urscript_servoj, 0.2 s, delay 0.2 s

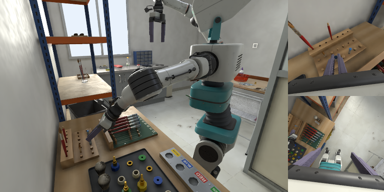R joints 146 -3 -122 44 152 -111 42, 440 -27 1338, 0 0 -100, 0 -100 0, 128. L joints 78 83 -111 108 22 -55 102, 475 555 860, 54 46 -71, 65 -76 0, 12. Torso joints 398. Base. Camera -148 869 1316, 59 -73 -34, -78 -62 -2
servoj([2.5491, -0.0610, -2.1349, 0.7682, 2.6452, -1.9364, 0.7407]) # right
rq_move(0) # right
servoj([1.3548, 1.4400, -1.9442, 1.8883, 0.3918, -0.9631, 1.7723]) # left
rq_move(230) # left
set_torso([0.398])
set_base([0.000, 0.000, 0.0000])

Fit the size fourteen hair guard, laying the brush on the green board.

servoj([1.4478, 1.5515, -1.8342, 1.9936, 0.5450, -1.0546, 1.5606]) # left
rq_move(255) # left
set_base([0.000, 0.000, -0.0004])
